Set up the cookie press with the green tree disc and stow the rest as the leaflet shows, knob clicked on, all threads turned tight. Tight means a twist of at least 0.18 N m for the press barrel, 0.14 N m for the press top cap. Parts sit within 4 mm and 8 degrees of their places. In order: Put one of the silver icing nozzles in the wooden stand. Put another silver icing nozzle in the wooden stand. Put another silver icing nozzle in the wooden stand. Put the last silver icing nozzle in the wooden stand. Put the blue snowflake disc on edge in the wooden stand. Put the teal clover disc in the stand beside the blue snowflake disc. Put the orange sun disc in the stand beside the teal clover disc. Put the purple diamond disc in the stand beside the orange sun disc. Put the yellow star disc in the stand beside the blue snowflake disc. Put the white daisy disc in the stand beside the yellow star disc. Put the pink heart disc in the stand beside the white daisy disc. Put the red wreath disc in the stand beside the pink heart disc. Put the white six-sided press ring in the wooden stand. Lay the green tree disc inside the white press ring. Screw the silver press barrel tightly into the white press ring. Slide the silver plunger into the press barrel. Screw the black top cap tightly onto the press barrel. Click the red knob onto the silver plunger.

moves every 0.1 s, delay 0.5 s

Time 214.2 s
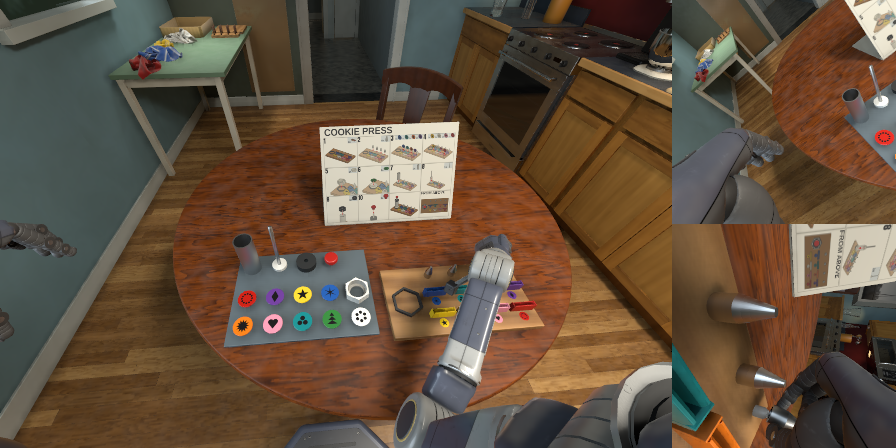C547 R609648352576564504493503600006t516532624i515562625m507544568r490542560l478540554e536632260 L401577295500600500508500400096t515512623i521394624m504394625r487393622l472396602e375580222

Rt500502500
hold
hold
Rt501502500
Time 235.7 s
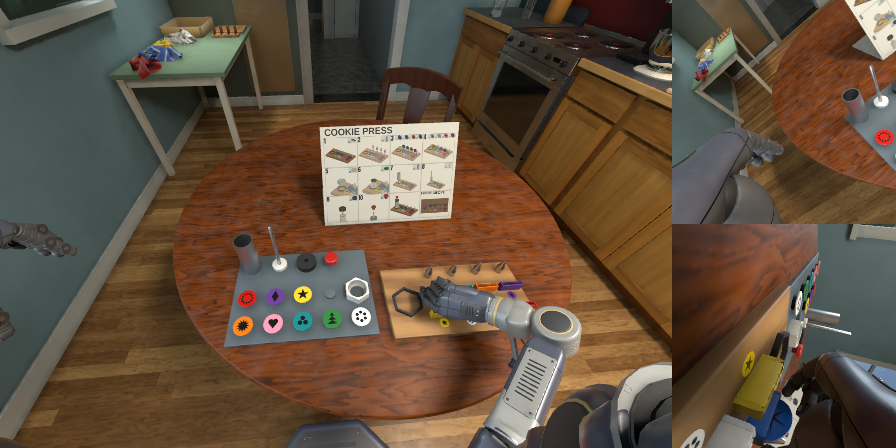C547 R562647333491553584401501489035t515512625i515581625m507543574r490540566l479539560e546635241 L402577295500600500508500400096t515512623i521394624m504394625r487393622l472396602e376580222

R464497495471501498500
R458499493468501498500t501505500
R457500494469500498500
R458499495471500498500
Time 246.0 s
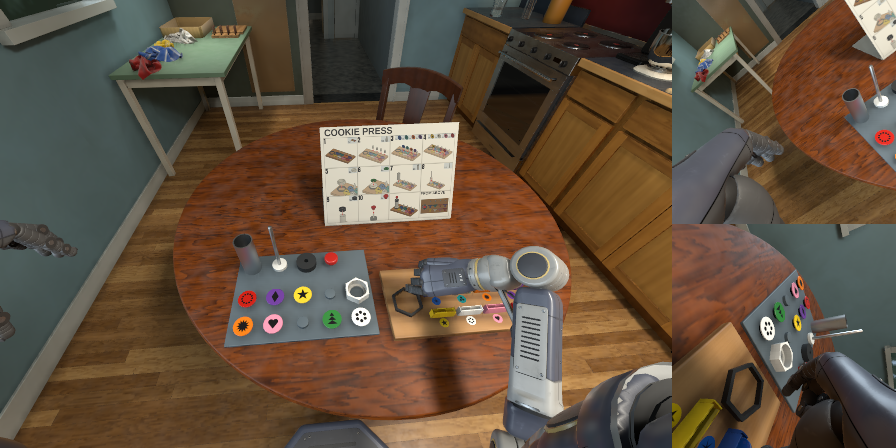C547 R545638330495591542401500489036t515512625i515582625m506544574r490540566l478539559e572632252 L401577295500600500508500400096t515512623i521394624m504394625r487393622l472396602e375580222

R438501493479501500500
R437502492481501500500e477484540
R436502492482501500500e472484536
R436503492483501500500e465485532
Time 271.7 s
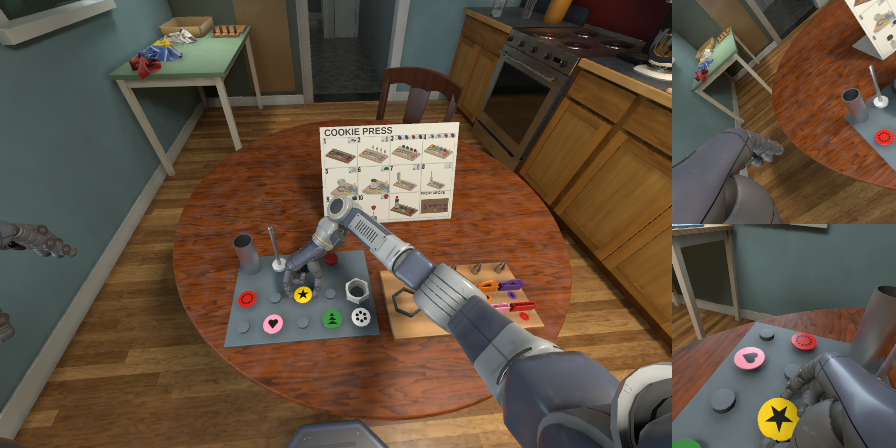C547 R478654335502585447400498493026t517518624i515575625m506543571r490540563l479539557e548606305 L402577295500600500508500400096t515512623i521394624m504394625r487393622l472396602e376580221

R556484487516500501500m500501498r499501498l500501498
R558488486519500501500
R557491486521499501500
R556492486523499502500t501507499r500502499
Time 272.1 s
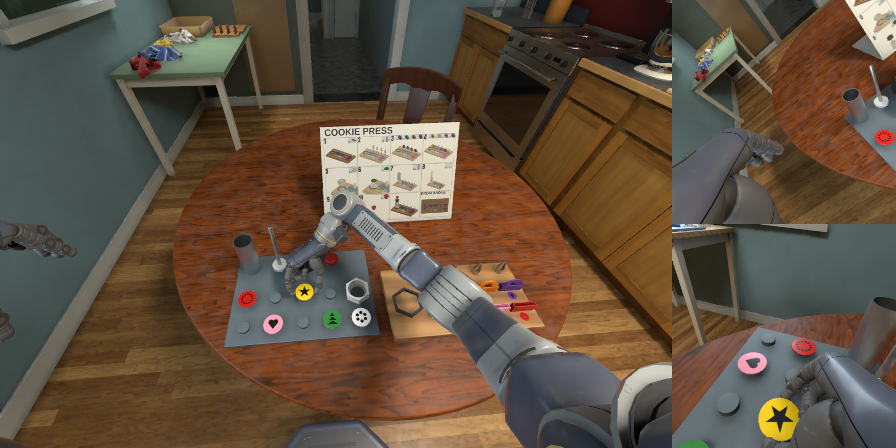C547 R484648334501587451400497493026t516518624i515575625m506544567r491540560l479540554e555608303 L402577295500600500508500400096t515512623i521394624m504394625r487393622l472396602e376580221

R555494486525499502500e522522444
R553496486526500501500e510522440
R550497486527500501500
R548498487528499502500
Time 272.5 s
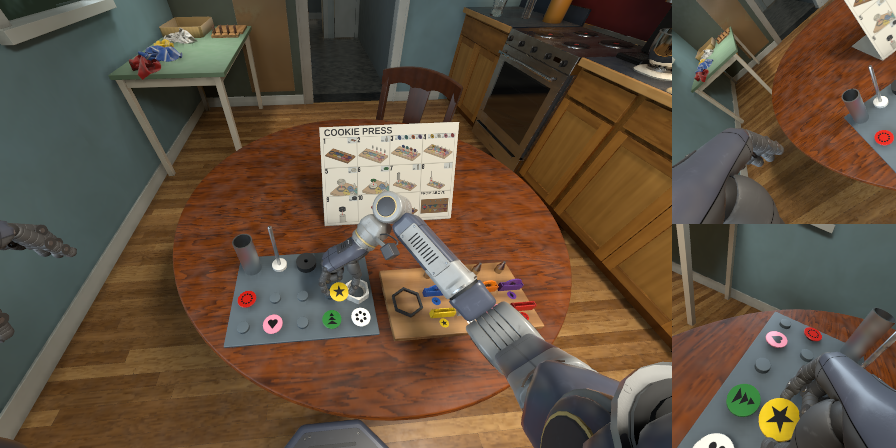C547 R507643329499597478400498492026t516518624i515575625m506545565r490541558l478541552e575618287 L401577295500600500508500400096t515512623i521394624m504394625r487393622l472396602e375580221

R546499487529499502500
R544499488529499501500
R542499490530499501500
R541501490529500501500e432499496
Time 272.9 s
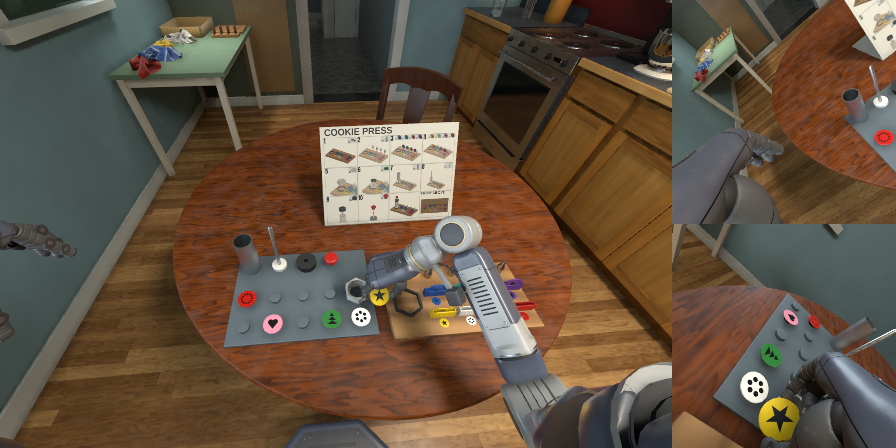C547 R530641325496598517400498492026t516518624i515575625m506545565r490543557l478541552e578629260 L401577295500600500508500400096t515512623i521394624m504394625r487393622l472396602e375580221

R537503490527500501500e457496501
R531505491524499501500e479497500
R522506494517499501500
R512506496509499501500
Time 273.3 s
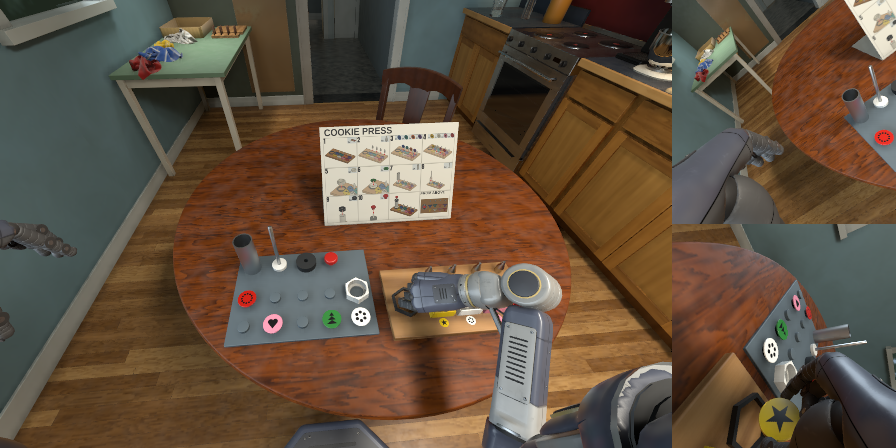C547 R549639322493581559400498490026t516518624i515575625m506545565r490543557l478541552e549635242 L401577296500600500508500400096t515512623i521394624m504394625r487393622l472396602e375580222

R505504498503500500500
hold
hold
hold
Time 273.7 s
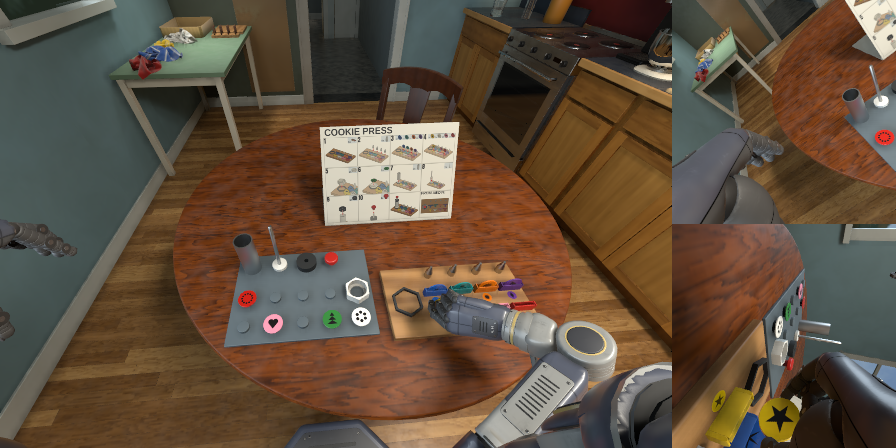C547 R562640320491555583401500490026t516518624i515575625m506545565r490543557l478541552e536634242 L401577296500600500508500400096t515512623i521394624m504394625r487393622l472396602e375580222

R501503500
R502506500500501500500
R501508499e499499496
R501509499
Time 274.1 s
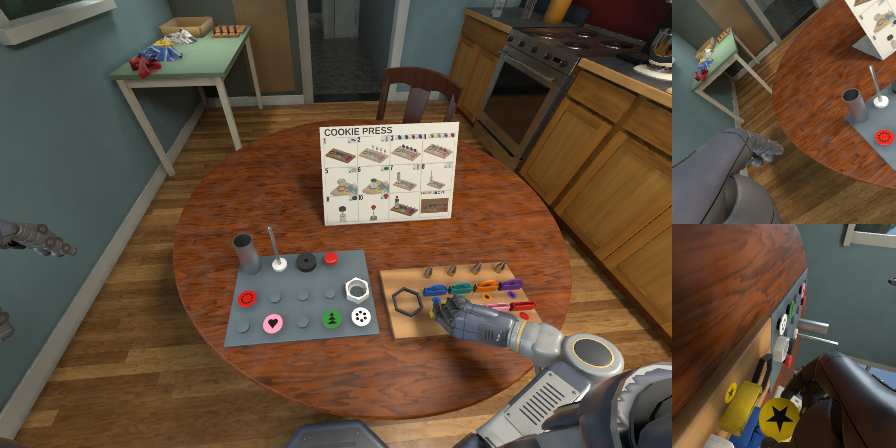C547 R563641319491553584401500490026t516518624i515575625m506545565r490543557l478541552e536633242 L401577295500600500508500400096t515512623i521394624m504394625r487393622l472396602e375580222

R501509499
R501509499
R500507499
R500504499
R501502499
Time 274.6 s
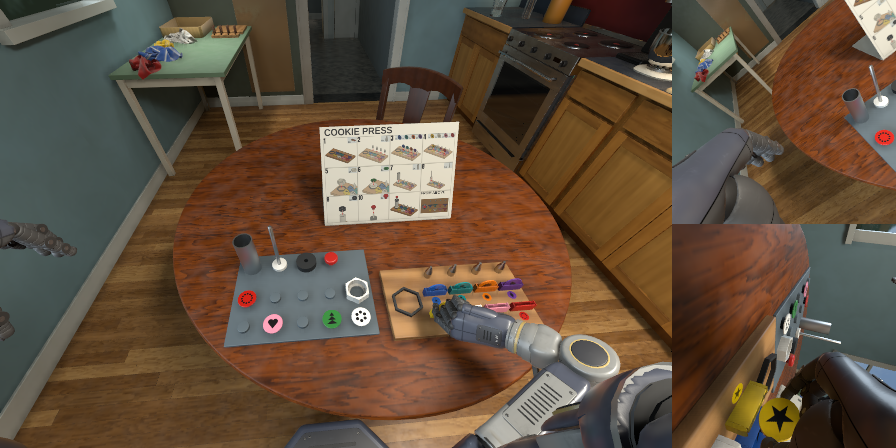C547 R564643319492553584400500490026t516518624i515575625m506545565r490543557l478541552e535633241 L401577295500600500508500400096t515512623i521394624m504394625r487393622l472396602e375580222

hold
Rt503507500
hold
Rt502505500i501495500
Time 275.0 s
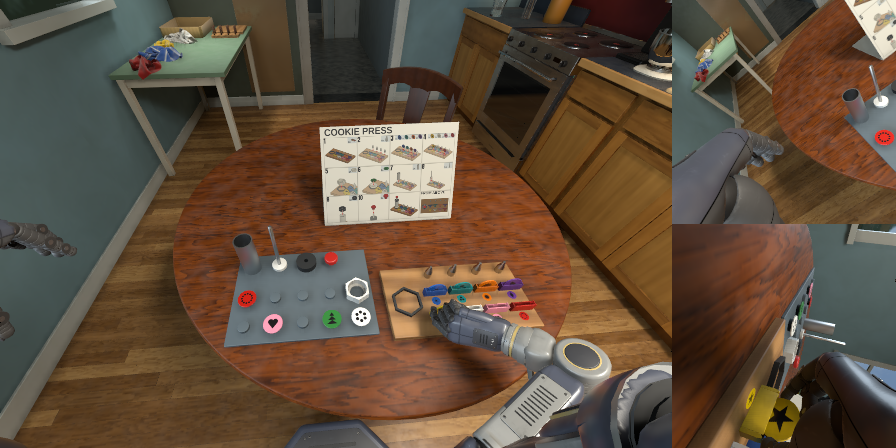C547 R564647319492553584400500491026t516518624i515575625m506545565r490543557l478541552e534633241 L401577295500600500508500400096t515512623i521394624m504394625r487393622l472396602e375580222

Rt500502500i500498500
Rt500499500i500501500
Rt500498500i500502500
Rt500497500i500503500
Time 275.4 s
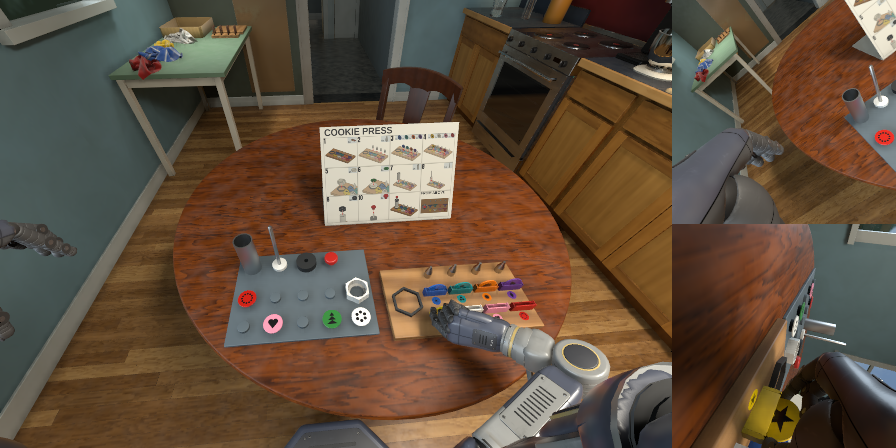C547 R564647319492553584400500491026t515518624i514575625m506545565r490543557l478541552e534633241 L401577296500600500508500400096t515512623i521394624m504394625r487393622l472396602e375580222

Rt500496500i500504500
Ri500504500
hold
Rt501497500i500501500
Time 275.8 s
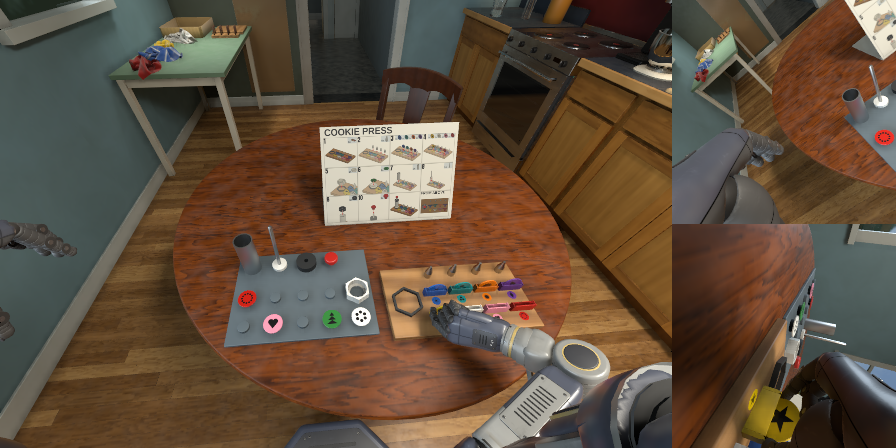C547 R564647319492553584400500491028t515517624i514576625m506545565r490543557l478541552e534633241 L401577296500600500508500400096t515512623i521394624m504394625r487393622l472396602e375580222

Rt501497499
Rt501496499
hold
R501498500
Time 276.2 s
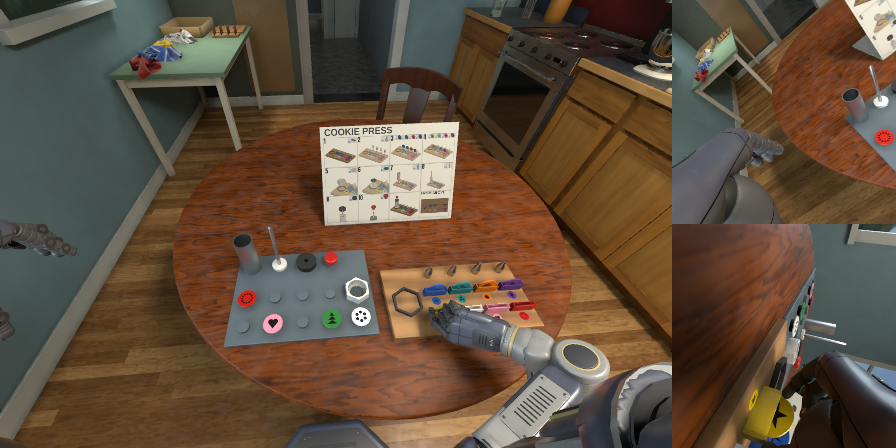C547 R564647319492553584400500491033t514515624i514580625m506545565r490543557l478541552e534633241 L401577295500600500508500400096t515512623i521394624m504394625r487393622l472396602e375580222

R501489500t502497500
R500481499499501500500
R492485500489505500500t500500501m500499503r500500502l500499502
R483493501479509500500t499501501m500500506r500500504l500499504
R478496502474512501500i501501500m500499507r500500504l500499503
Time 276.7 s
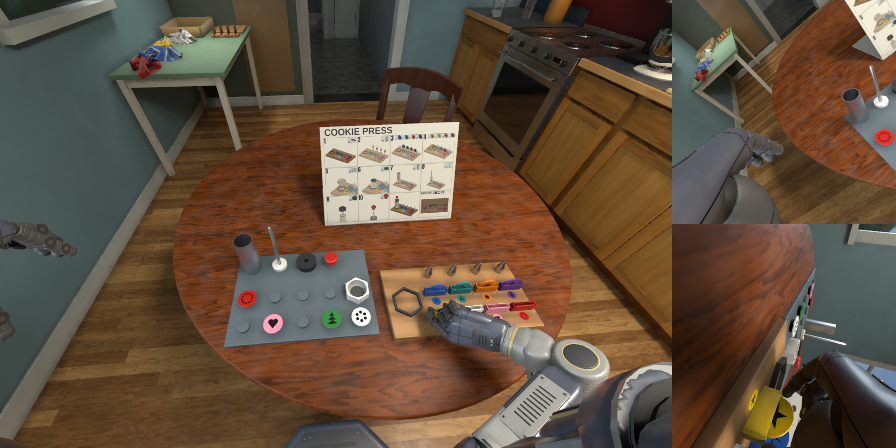C547 R564647319492553584400500491035t514513623i514581625m506545565r490543557l478541552e534633241 L401577295500600500508500400096t515512623i521394624m504394625r487393622l472396602e375580222

R477497502473514502500m500500505r500498505
R476498503472514503500m500500503l500500502
R475499503472514505500r500498503
R474500503473513507500t501505500r500500502
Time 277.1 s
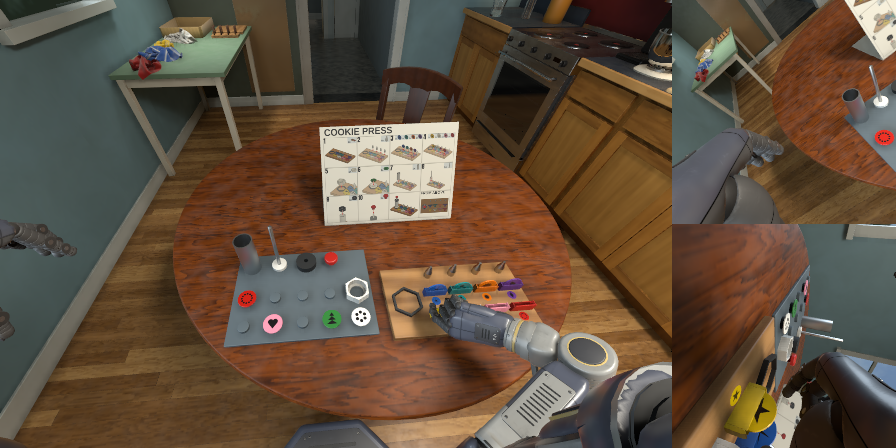C547 R561642320497563578400500496037t516511624i514581625m506544567r490542558l478540553e535633240 L401577295500600500508500400096t515512623i521394624m504394625r487393622l472396602e375580222

R473500503473513509500t501502500l501500502
R472500503473514510500r500500501
R470500503474514511500m500500501
R468501502475513512500l500500501
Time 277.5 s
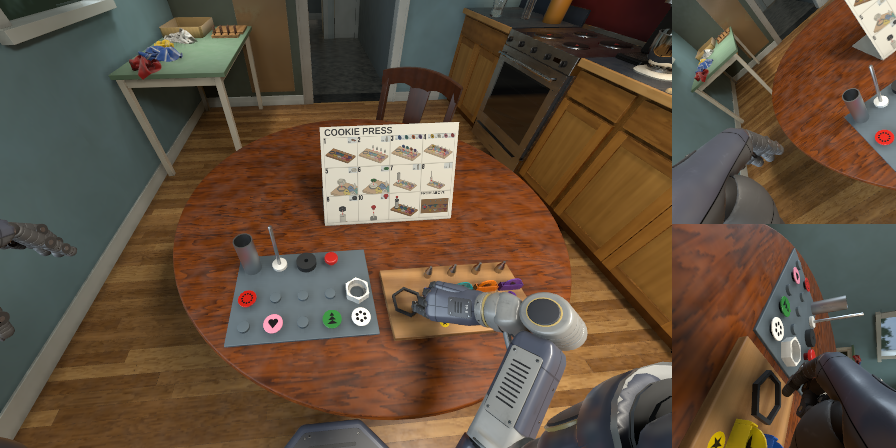C547 R551642320507589545401500516039t514509624i515582625m506544573r490540564l478540556e547635241 L401577296500600500508500400096t515512623i521394624m504394625r487393622l472396602e375580222

R465503502476513513500e514496516
R464504502479512513500
R465504501483510511500
R473505500489507508500
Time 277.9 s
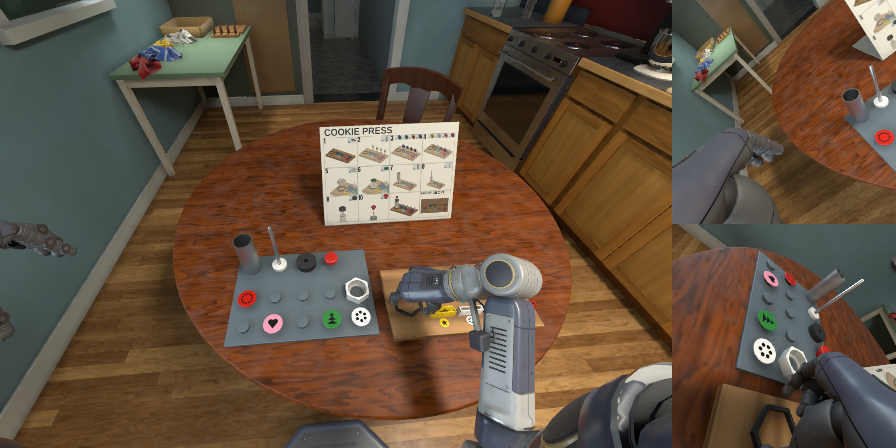C547 R539642320500600505407498537036t515512624i515582625m506544574r490540566l479540559e562634250 L401577295500600500508500400096t515512623i521394624m504394625r487393622l472396602e375580222

R483505500494504505500
R492503499498502503500
hold
R501500499500501501500
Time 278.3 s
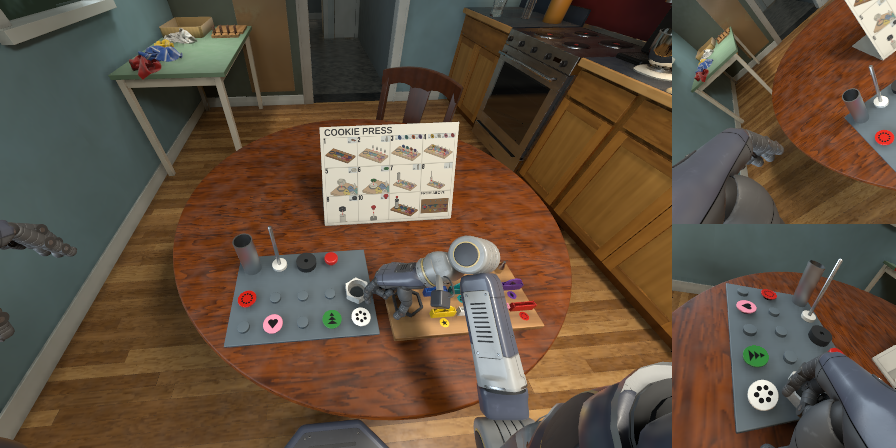C547 R522644320480594472415498553035t515512624i515582625m506544574r490540566l479539559e566633256 L401577295500600500508500400096t515512623i521394624m504394625r487393622l472396602e375580222

hold
R501501500
R501510500
R501519500
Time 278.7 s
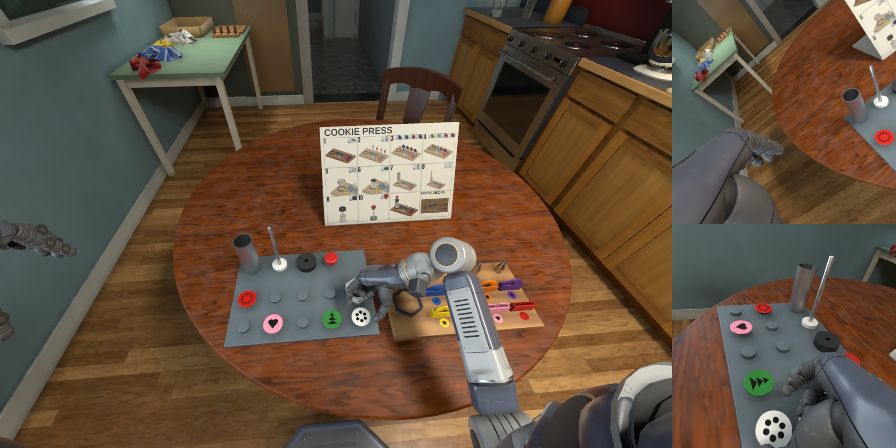C547 R515645320473590466418497558035t515512624i515582625m506544574r490540566l479539559e565633256 L401577295500600500508500400096t515512623i521394624m504394625r487393622l472396602e375580222

R501519499
R501513499
R501508499
R501504500
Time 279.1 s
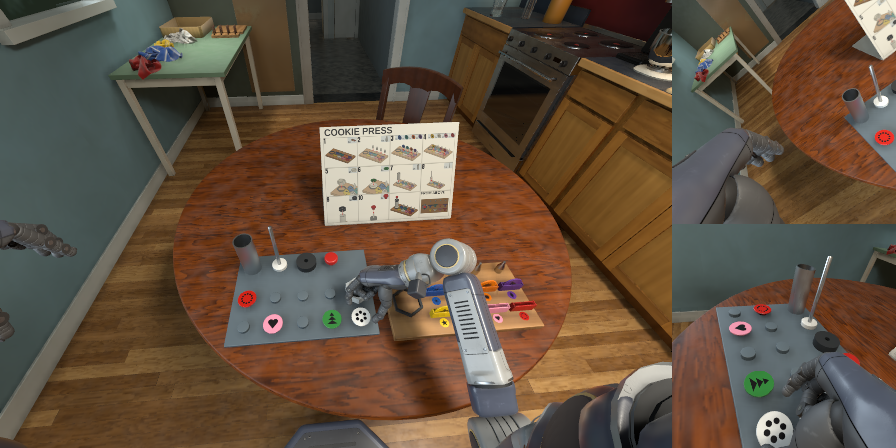C547 R515646320472590466419497558035t515512624i515582625m506544574r490540566l479539559e564633255 L401577295500600500508500400096t515512623i521394624m504394625r487393622l472396602e375580222

R501502500
hold
Rt499499500
Rt498499500
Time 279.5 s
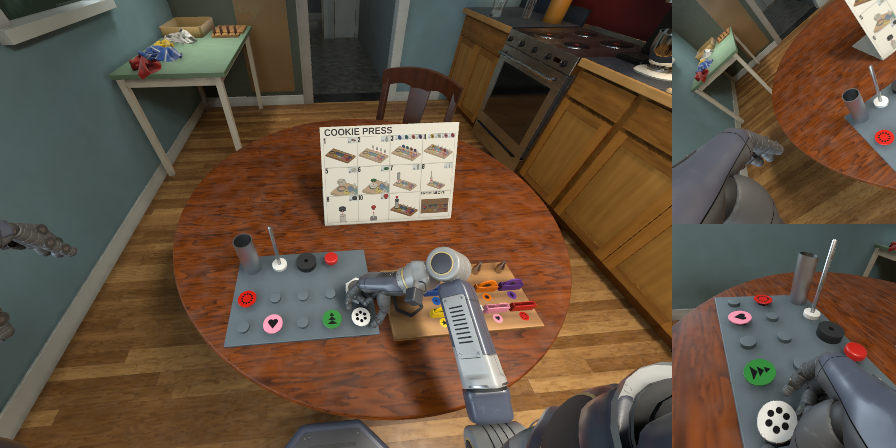C547 R515653320472590466419497558035t515512624i515582625m506544574r490540566l479539559e562634253 L401577295500600500508500400096t515512623i521394624m504394625r487393622l472396602e375580222

Rt498504500i500496500
Rt499507500i500492500
Rt499505500i500495500m500500499r500500499l500500499
Rt499508499i500494499m500500497r500500497l500500497
Rt499508499i501494499l501500497
R500500499t499508499m500500497r500500497
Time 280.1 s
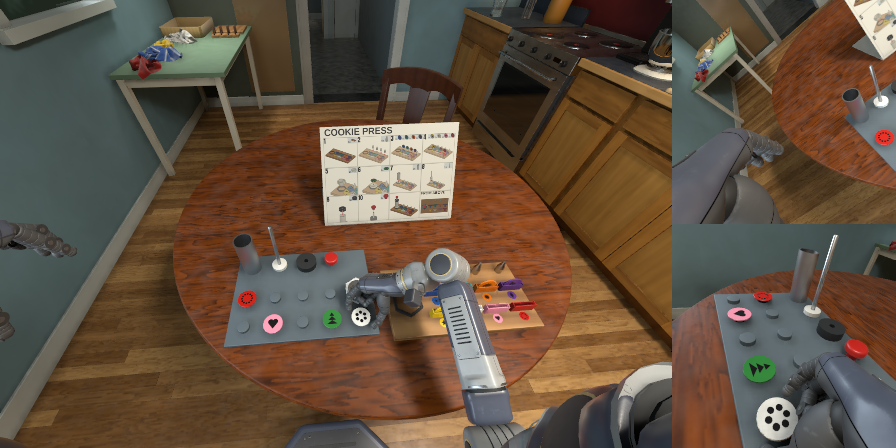C547 R515654320472590466419497558035t516512624i515581625m506544574r490540566l479539559e562634253 L401577295500600500508500400096t515512623i521394624m504394625r487393622l472396602e375580222

R500498499i500494500m500500497r500500497l501501498
R500489499m500500497l500500498
R503478499501499500500m500500497r500500497l500500498
R514466499504498498500i501493499m500500497l500500498
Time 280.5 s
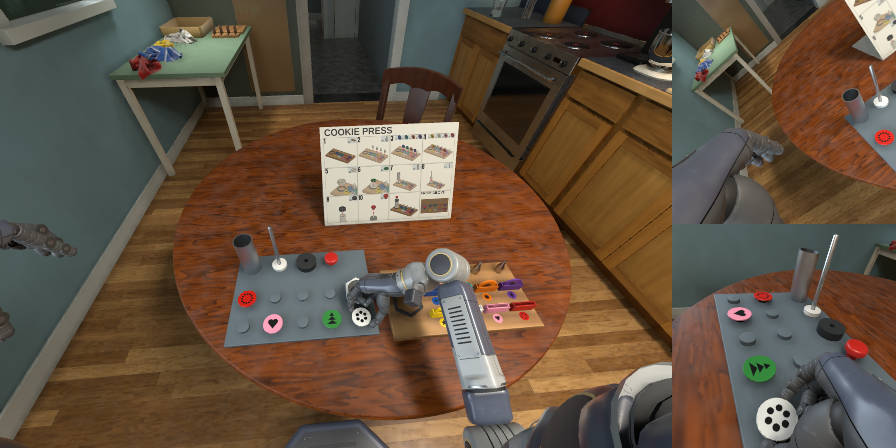C547 R515654320472590466419497558027t517517624i515575625m506544572r490540564l479540557e562634253 L401577295500600500508500400096t515512623i521394624m504394625r487393622l472396602e375580222

R527459499507496495500
R539463499512493492500t501507499m500500497r500501498l500501499e522493514
R547473499516491490500e521493507
R548481498519489489500
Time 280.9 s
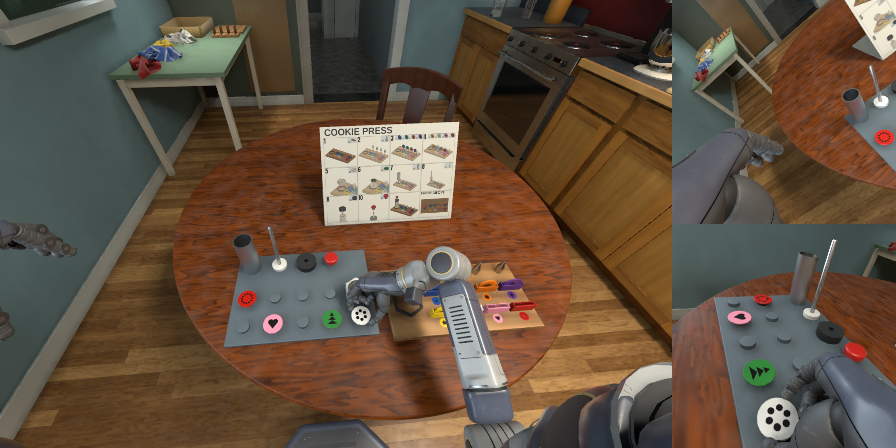C547 R515649320472590466419497558026t515518624i515575625m506544568r490540560l479540554e563634254 L401577295500600500508500400096t515512623i521394624m504394625r487393622l472396602e375580222

R546487497522488488500m500501500r499502499
R544493497524488489500
R541496497525487490500
R539499497525487491500
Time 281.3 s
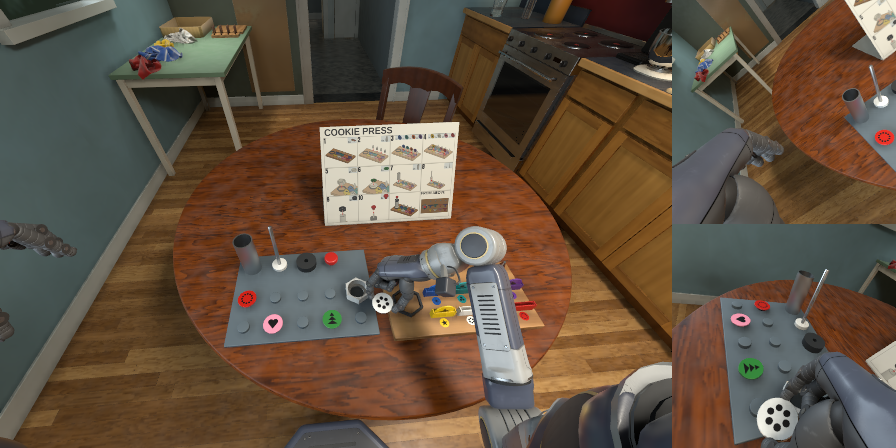C547 R531635320485597481413497550026t516518624i515574625m506544565r490541558l478541553e571631259 L401577295500600500508500400096t515512623i521394624m504394625r487393622l472396602e375580221

R537502496526487492500
R535504496527487493500
R533505497528486494500
R532508497528486496500
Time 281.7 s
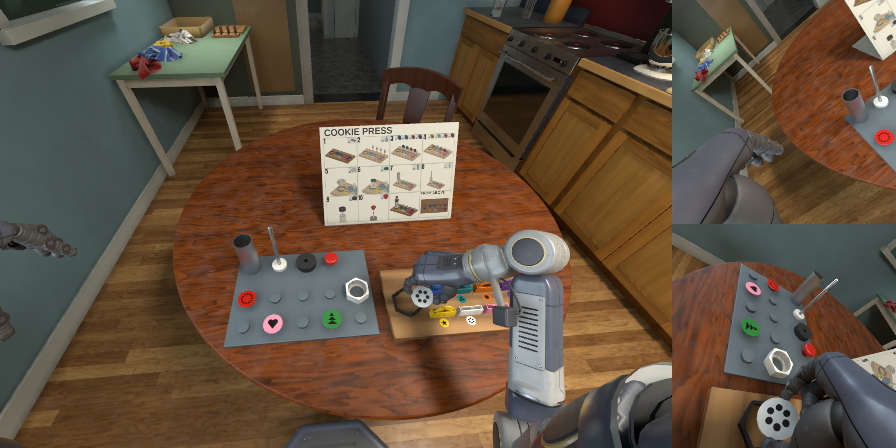C547 R551631321502599516405497532026t516518624i515574625m506545565r490542557l478541553e571632253 L401577295500600500508500400096t515512623i521394624m504394625r487393622l472396602e375580222

R532511497527487497500
R529514498526488498500
R524516498522489499500
R516517498514492500500
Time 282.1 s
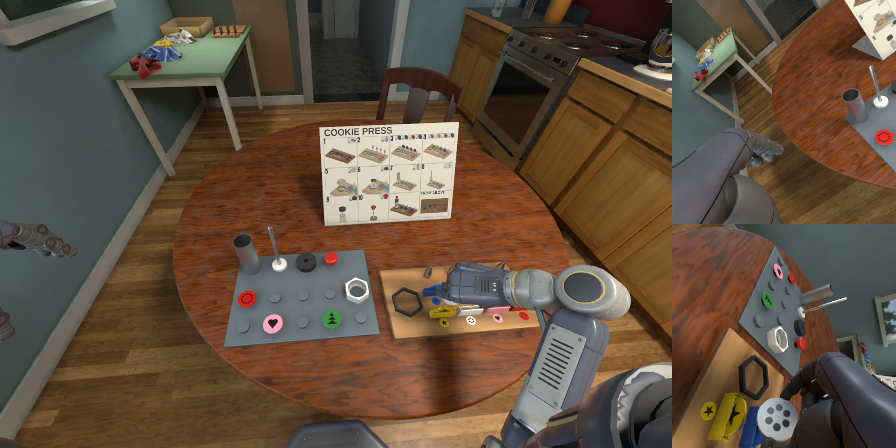C547 R566632321505584555401498512026t516518624i515574625m506545565r490542557l478541553e559635245 L401577295500600500508500400096t515512623i521394624m504394625r487393622l472396602e375580222

R508516499507496500500
R503510500
hold
R500500499
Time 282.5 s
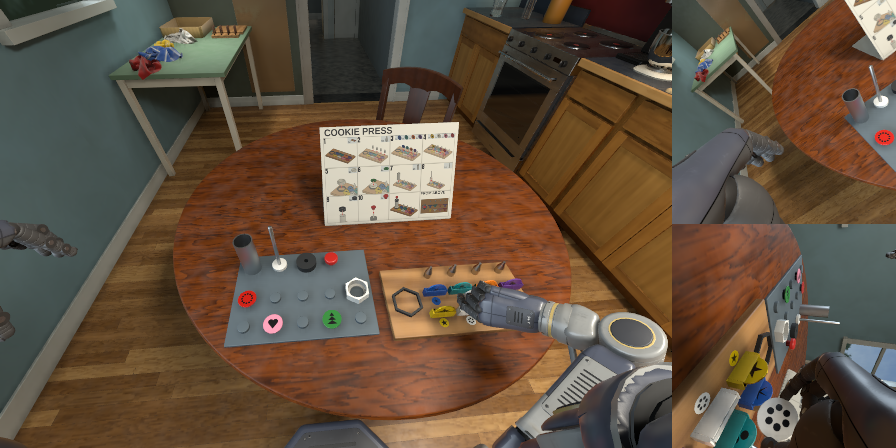C547 R578636321494557582400499493026t516518624i515574625m506545565r490542557l478541553e553635244 L401577296500600500508500400096t515512623i521394624m504394625r487393622l472396602e375580222

hold
Rt502507500l500500499
hold
R500501499
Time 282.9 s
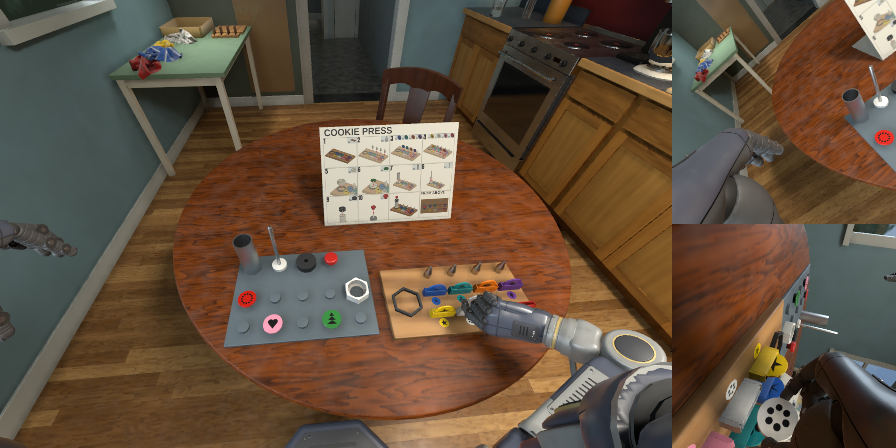C547 R580641321491552585401500489026t516518624i515574625m506545565r490542557l478541553e553635244 L401577295500600500508500400096t515512623i521394624m504394625r487393622l472396602e375580222

R500504499
R500507499
R501508499
R501509499
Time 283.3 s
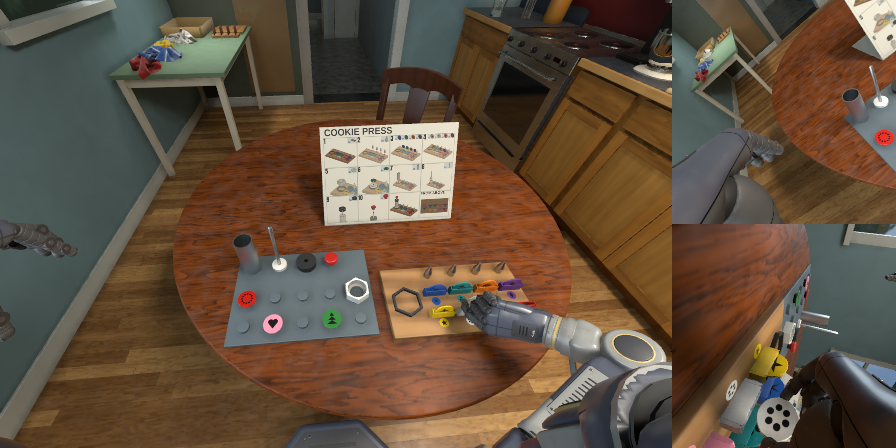C547 R580641321491552585401500489026t517518625i515574625m506545565r490542557l478541552e553635244 L401577295500600500508500400096t515512623i521394624m504394625r487393622l472396602e375580222

R500509499
R500508499
R501506499t499507499
R501503499
